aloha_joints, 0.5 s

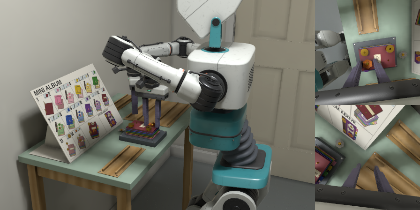R joints 86 40 -86 102 87 -93 37, 459 -173 46, 1 -1 -100, 42 -91 1, 46. L joints 113 7 -109 111 -73 67 2, 321 -23 58, 0 -1 -100, 100 -9 0, 40. Torso joints 297. Base. Camera -188 1409 728, 30 -88 -36, -95 -32 0
[1.980, 0.116, -1.905, 1.942, -1.269, 1.171, 0.039, 0.31, 1.499, 0.703, -1.494, 1.789, 1.515, -1.618, 0.650, 0.36, 0.297, 0.000, 0.000, 0.000]

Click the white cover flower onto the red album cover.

[2.013, 0.131, -1.860, 1.935, -1.220, 1.217, 0.018, 0.31, 1.499, 0.703, -1.494, 1.789, 1.514, -1.618, 0.650, 0.36, 0.297, 0.000, 0.000, 0.000]
